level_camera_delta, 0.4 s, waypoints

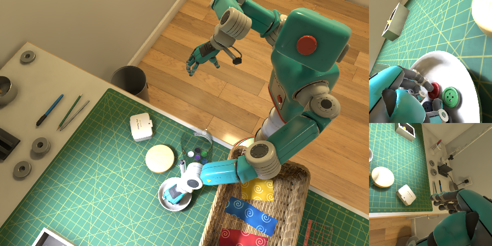R 15 732 502, 0 100 0, -97 0 -25, 63, tips 10 -8 81, 14 69 82, 3 70 83, -8 70 80, -19 69 68. L -93 1051 224, 0 100 1, 89 0 46, 6, tips 11 -20 72, 11 -42 72, 4 -29 49, -7 -27 44, -14 -26 39. Camera 1060, -5 91 42, 100 5 0

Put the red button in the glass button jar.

R500500500500500500500 L501494500500500500501t500500500i499499502m500500500r500500500l500500500
